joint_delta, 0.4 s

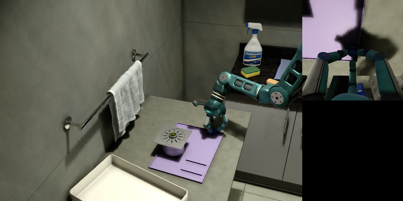R joints 16 12 77 40 -87 93, 454 -33 45, 0 0 -100, -34 -94 0, 28, tips 0 -23 152, 19 11 152, -19 11 153. Torso joints 813. Camera -1 1139 1051, 47 -69 -56, -85 -52 -7

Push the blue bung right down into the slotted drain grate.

R500504469502522482492t500504500i496497500m505497500
